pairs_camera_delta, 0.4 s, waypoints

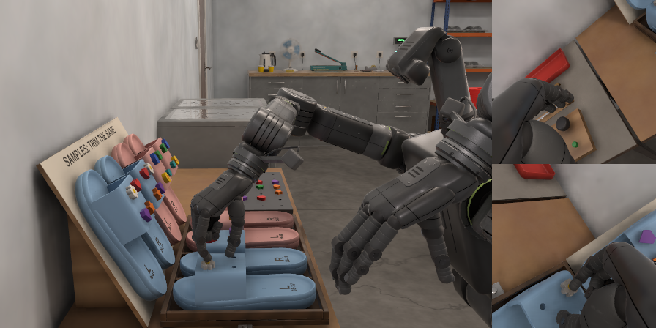R -47 150 818, -2 98 22, -85 10 -51, 15, tips 15 25 125, 15 68 124, 6 44 74, -10 40 66, -22 39 59. L 164 122 538, 0 97 24, 100 -1 2, 96, tips 15 12 123, 21 -106 124, 4 -106 125, -13 -107 122, -28 -104 102. Base. Camera 432, 0 -97 -24

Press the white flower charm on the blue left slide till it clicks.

R: position x=+2 y=+4 z=+2 rotation rx=+1.1 ry=+0.2 rz=-1.2 grip=+1 thumb thumb_x=+0 thumb_y=+0 thumb_z=+0 index index_x=-1 index_y=+1 index_z=+2 middle middle_x=+0 middle_y=+0 middle_z=+0 ring ring_x=+0 ring_y=+0 ring_z=-1 little little_x=+0 little_y=+0 little_z=+0 | L: position x=-1 y=+0 z=-1 | base forward=+0 left=+0 turn_left=+0.0
